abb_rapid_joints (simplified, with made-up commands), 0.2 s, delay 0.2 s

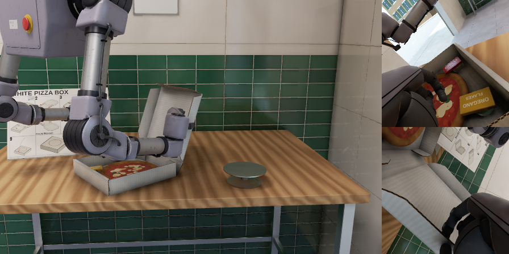R joints -24 8 102 -79 39 -1, 421 -153 186, 98 6 -19, -5 100 5, 0, tips 15 36 108, 21 50 110, 5 45 63, -12 42 56, -28 39 51. L joints -22 9 104 -128 88 81, 219 98 54, -1 -13 -99, 12 98 -13, 26, tips 15 -18 108, 23 -75 110, 5 -43 74, -11 -40 66, -27 -38 60. Torso joints 567. Base. Camera -556 -1038 506, 72 65 -24, 67 -74 0
T_ROB_R: MoveAbsJ [-24.0,8.0,102.1,-79.4,38.6,-1.0], v10, fine, tool0;
T_ROB_R: g_MoveTo 0.0;
T_ROB_R: Set_thumb [15.1,36.5,108.1];
T_ROB_R: Set_index [21.1,50.5,110.3];
T_ROB_R: Set_middle [5.0,44.6,62.9];
T_ROB_R: Set_ring [-11.7,42.2,55.9];
T_ROB_R: Set_little [-27.6,39.3,51.5];
T_ROB_L: MoveAbsJ [-21.7,8.8,104.0,-127.6,87.7,80.8], v10, fine, tool0;
T_ROB_L: g_MoveTo 26.0;
T_ROB_L: Set_thumb [15.3,-18.0,108.2];
T_ROB_L: Set_index [23.4,-74.6,110.0];
T_ROB_L: Set_middle [5.0,-43.5,74.3];
T_ROB_L: Set_ring [-11.3,-40.1,66.2];
T_ROB_L: Set_little [-27.1,-37.7,59.5];
Set_torso [567.5];
Set_base [0.0,0.0,0.0];

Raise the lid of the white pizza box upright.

T_ROB_R: MoveAbsJ [-33.4,1.3,101.2,-59.9,46.7,-39.6], v400, fine, tool0;
T_ROB_R: Set_thumb [16.7,45.6,103.8];
T_ROB_R: Set_index [20.2,40.2,102.9];
T_ROB_R: Set_middle [5.0,44.6,62.8];
T_ROB_R: Set_ring [-11.6,42.3,55.8];
T_ROB_R: Set_little [-27.1,38.6,52.1];
T_ROB_L: MoveAbsJ [-21.4,8.8,102.4,-126.8,87.3,79.6], v40, fine, tool0;
T_ROB_L: g_MoveTo 28.7;
T_ROB_L: Set_thumb [13.4,-15.6,110.2];
T_ROB_L: Set_index [23.5,-74.5,109.9];
T_ROB_L: Set_middle [5.0,-43.5,74.6];
T_ROB_L: Set_ring [-11.3,-40.1,66.9];
T_ROB_L: Set_little [-27.0,-37.5,60.0];
Set_base [0.1,0.0,0.0];
